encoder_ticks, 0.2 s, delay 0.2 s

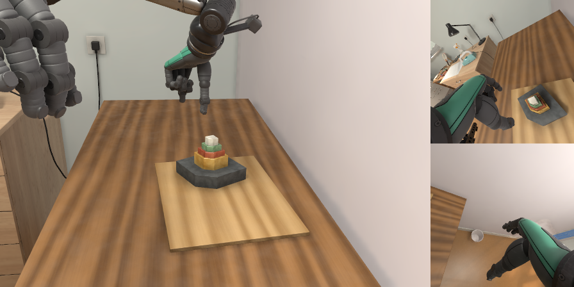R joints 130 17 -79 89 -97 99 -110, 496 32 1181, 0 0 -100, 100 0 0, 96, tips 15 -12 123, 21 106 124, 4 106 125, -13 107 122, -28 104 102. L joints -24 133 11 71 108 -103 136, 443 572 1005, -1 1 -100, 80 -60 -1, 47, tips 15 -4 125, 15 -89 126, 6 -44 74, -10 -40 66, -21 -39 60. Torso joints 197. Base. Camera 724 -172 1252, -27 88 -40, 95 30 3
3528,2242,1149,3056,941,3171,800,96,15,-12,123,21,106,124,4,106,125,-13,107,122,-28,104,102,1770,3556,2170,2856,3271,872,3599,47,15,-4,125,15,-89,126,6,-44,74,-10,-40,66,-21,-39,60,197,0,0,2048

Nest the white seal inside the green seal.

done
